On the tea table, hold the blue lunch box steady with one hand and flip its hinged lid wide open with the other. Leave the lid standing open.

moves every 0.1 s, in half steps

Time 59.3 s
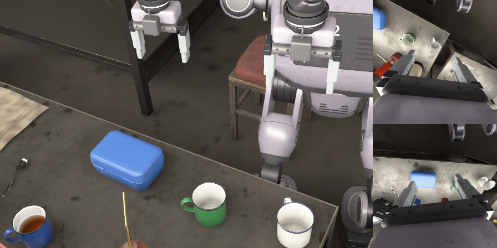C545 R474668465501600500596499473094e466619536 L539650410500600500596500472094e607611426

hold
E510494
E535481
E564466
E583456
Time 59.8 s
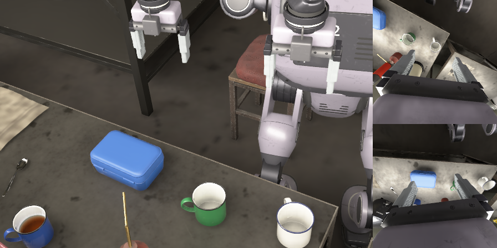C545 R474668465501600500596499473094e466619536 L539650410500600500596500472094e607611426

E581457
E558469
hold
hold
hold
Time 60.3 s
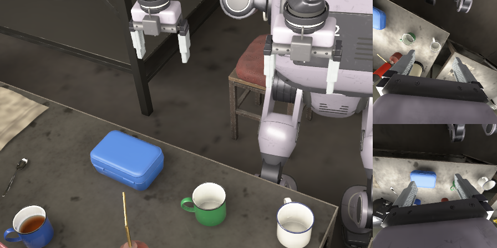C545 R474668465501600500596499473094e466619536 L539650410500600500596500472094e607611426

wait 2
R500500500
hold
R500504500 L500504500
R500514500e500514500 L500514500e500514500
R500524500e500526500 L500524500e500526500
R500534500e500536500 L500534500e500536500
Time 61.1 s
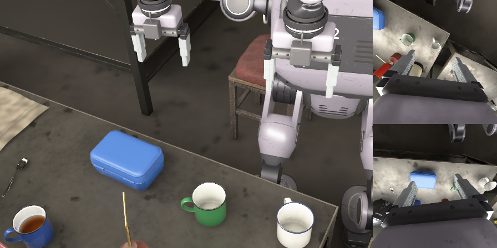C545 R474671465501600501596499473094e465622536 L539653411500600500596500472094e607613425

R500542500e500540500 L500542500e501540498
R500552500e497544501 L500552500e504542497
R500546500e498542499 L500546500e503540499
R500542500e500542500 L500542500e501540498
R500540500e500540500 L500540500e500540500
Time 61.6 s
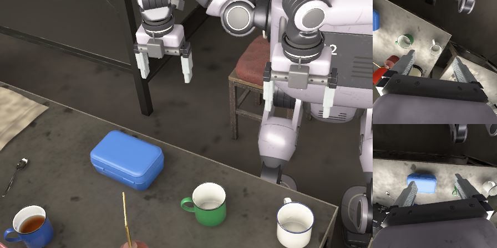C545 R474684465501600500596499473094e465634536 L539665411500600500596500472094e608625425

R500538500e500540500 L501538498e500540500
R500538500e500540500 L500538500e500540500
R500538500e500538500 L500536500e499540502
R500540500e500540500 L500538500e500540500
R500540500e500540500 L500542500e500540500
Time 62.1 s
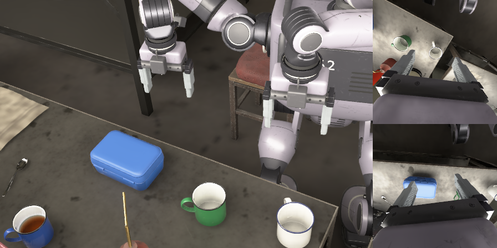C545 R474695465501600500596499473094e465645536 L539676410500600500596500472094e608636425

R500538500e500540500 L500540500e500540500
R500538500e500540500 L500538500e500538500
R500538500e500538500 L500538500e500538500
R500538500e502538501 L500538500e500538500
R500540500e502538501 L500540500e500540500
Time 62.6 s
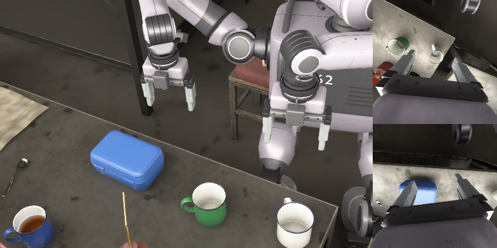C545 R474706465501600500596499473094e465656536 L539687410500600500596500472094e608647425

R500540500e500540500 L500538500e500540500
R500538500e500540500 L500538500e500538500
R500538500e500538500 L500538500e500538500
R500534500e502538501 L500534500e499538502
R500526500e504536500 L500526500e497538505
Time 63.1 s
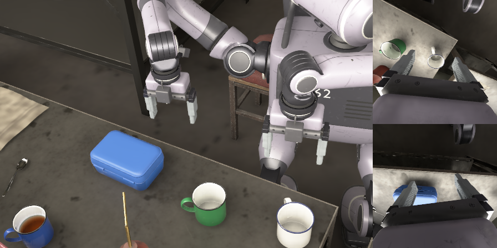C545 R474716465501600500596499473094e465666536 L539698410500600500596500472094e608658425

R500514500e503522499 L502514501e497524505
hold
hold
hold
hold
hold
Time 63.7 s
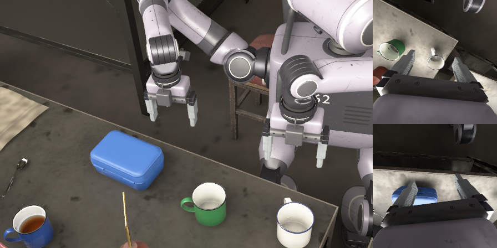C545 R474718465501600501596499473094e466669536 L539700410500600500596500472094e607661426

hold
Le498514486
L500502500e499526475
Le497528474
Le495528478
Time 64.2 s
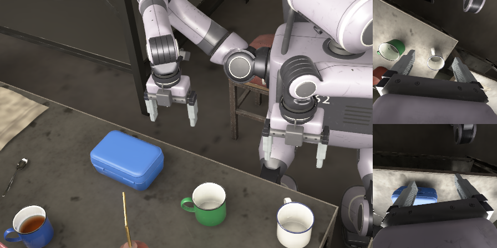C545 R474718465501600500596499473094e466669536 L539700410500600500596500472094e607665422

Le492528480
R497502501 L494504504501498503460e494524484
R496502500497502501500 L486508511505494507460e497518488
R493504501495504502500 L477514520512488512460e502514487
R488506501492506503500 L469520527516484517500
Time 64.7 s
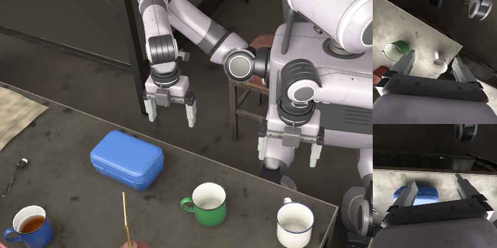C545 R473719465500600498596500471094e466670537 L535702414493600506597508479089e606671417

R487508500491506505500 L464522534517482519500
R487508500491506505500 L461522535518480522460
R487506500491506505500 L461522535518480522460
R484506501491506505500 L459522534521480521460
R484506501491506505500 L459522534521480521460
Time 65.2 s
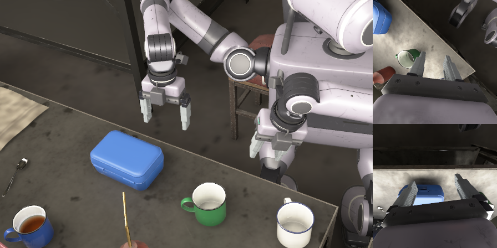C545 R469721465495599489594501466094e467673542 L524708423471594520596529501030e609677412

R487506500491506505500 L462522533518480522460
R487506500491506505500 L462522533518482522485
R484506501491506505500 L460522532518482522500
R484506501491506505500 L460520532518480522500
R486506502491506505500 L460520532520480523500
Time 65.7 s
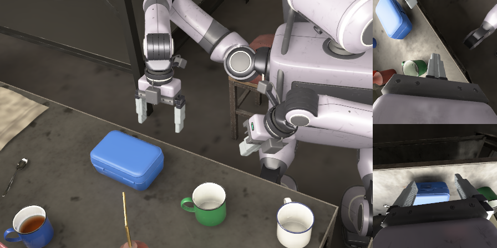C545 R465722465490598481592501460094e469676547 L513714432448581528585546525000e611684407

R487506500491506505500 L460520532520480523500
R487506500491506505500 L461518530518480522500
R486506502491506505500 L461518530519480520500
R484506501491506505500 L461520530519480520500
R484506501491506505500 L461520530518480522500e498506499
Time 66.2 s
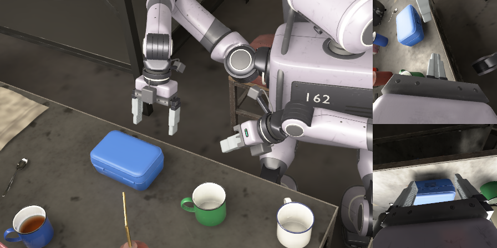C545 R461724465485595473589501455094e471678552 L502719441428563530568555550000e611691405

R486506502489506504500 L462518528518480522500
R487506500489506504500 L462516528518480522500
R487506500491506505500 L465516527518480522500e483488512
R486506502494506504500 L469516527517482519500e479512507
R488504501494506504500 L472514526516486517500e479556497
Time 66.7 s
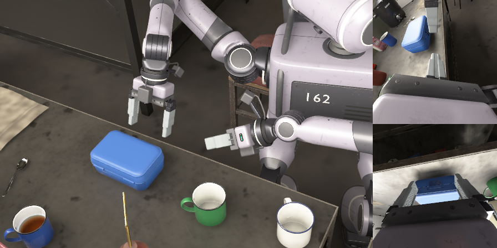C545 R457726466480592466586500449094e475679556 L493724449413543524547556569000e607691407

R491504500494504504500 L475512519515488516500e478578496
R493502501495504502500 L481508511510488511500
R495502502 L488504506505492507500
L495500502503496504500
hold
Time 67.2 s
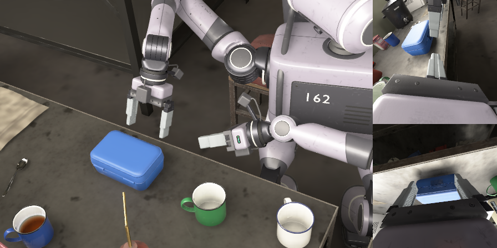C545 R456726466478591464585500447094e476680557 L489725451408534521537554576000e604706407

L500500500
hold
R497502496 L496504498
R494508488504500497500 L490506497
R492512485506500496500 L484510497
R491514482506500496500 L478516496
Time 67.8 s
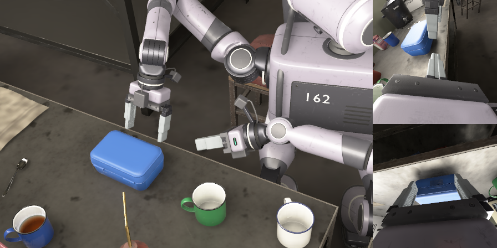C545 R454728463479592467585500448094e473679554 L487727451408534521537554576000e602706407

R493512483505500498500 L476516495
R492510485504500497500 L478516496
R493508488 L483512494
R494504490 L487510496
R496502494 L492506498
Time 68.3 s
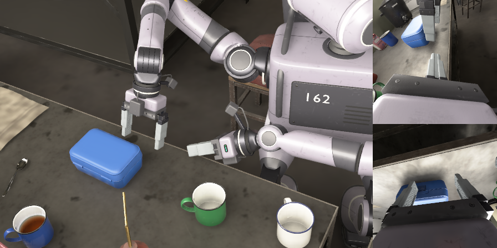C545 R453730460481593469585500448094e468679549 L482731450408534521537554576000e599707410

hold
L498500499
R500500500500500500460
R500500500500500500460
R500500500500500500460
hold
